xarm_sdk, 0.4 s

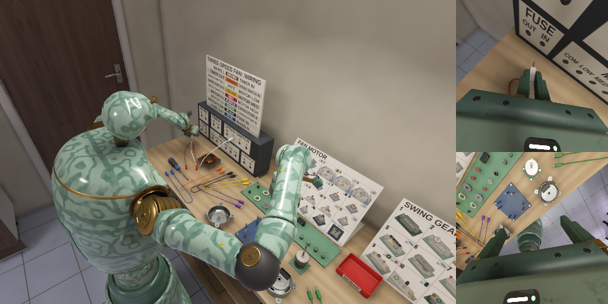R 401 -401 311, 0 1 -100, -47 -88 -1, 110. L 599 422 81, 58 28 -77, 44 -90 1, 11. Base. Camera -72 -697 932, 51 61 -60, 79 -62 4
right.set_servo_cartesian([401.0, -401.4, 310.6, -179.6, 0.3, -28.3])
right.set_gripper_position(850)
left.set_servo_cartesian([598.9, 422.3, 81.3, 179.5, -40.0, 26.3])
left.set_gripper_position(83)
base.move(0.0, 0.0, 0.0)

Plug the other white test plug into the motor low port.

right.set_servo_cartesian([401.4, -401.5, 310.4, -179.6, 0.3, -28.3])
left.set_servo_cartesian([593.3, 371.8, 84.2, 179.7, -40.0, 9.7])
left.set_gripper_position(0)
base.move(0.1, 0.0, 0.0)
